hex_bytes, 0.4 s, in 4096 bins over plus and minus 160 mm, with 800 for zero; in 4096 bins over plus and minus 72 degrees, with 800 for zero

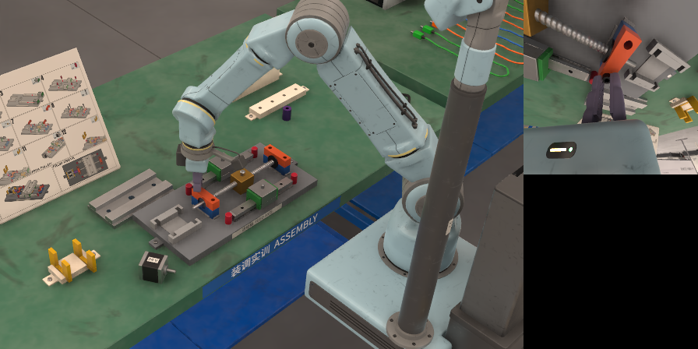R -86 1139 1354, -1 100 0, -8 0 -100, 10. Base. Camera 1217, 3 63 77, 100 -4 0

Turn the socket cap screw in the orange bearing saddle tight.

7D67F18017FD800C03FE7800800800
